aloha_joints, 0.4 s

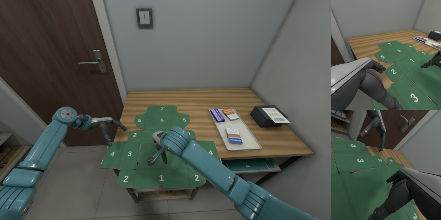R joints 37 7 -50 107 8 -88 31, 464 10 37, -2 -1 -100, 92 39 -2, 69, tips 15 -12 123, 16 101 125, 6 43 75. L joints 41 29 -15 74 73 -81 6, 541 213 50, -38 -59 -72, -92 31 23, 96, tips 15 12 123, 21 -106 124, 4 -107 125. Torso joints 269. Base. Head -2 42. Camera 167 -4 550, 74 -3 -67, -4 -100 0
[0.719, 0.504, -0.259, 1.296, 1.269, -1.406, 0.106, 1.00, 0.015, 0.012, 0.123, 0.021, -0.106, 0.124, 0.004, -0.107, 0.125, 0.637, 0.127, -0.865, 1.873, 0.144, -1.528, 0.547, 0.72, 0.015, -0.012, 0.123, 0.016, 0.101, 0.125, 0.006, 0.043, 0.075, 0.269, 0.000, 0.000, 0.000, -0.039, 0.737]

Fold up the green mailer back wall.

[0.822, 0.431, -0.191, 0.951, 1.426, -1.467, 0.026, 1.00, 0.015, 0.012, 0.123, 0.022, -0.106, 0.124, 0.004, -0.107, 0.125, 0.625, 0.026, -0.941, 1.750, 0.045, -1.453, 0.594, 0.73, 0.015, -0.012, 0.123, 0.016, 0.105, 0.124, 0.006, 0.043, 0.074, 0.268, 0.000, 0.000, 0.000, -0.040, 0.737]
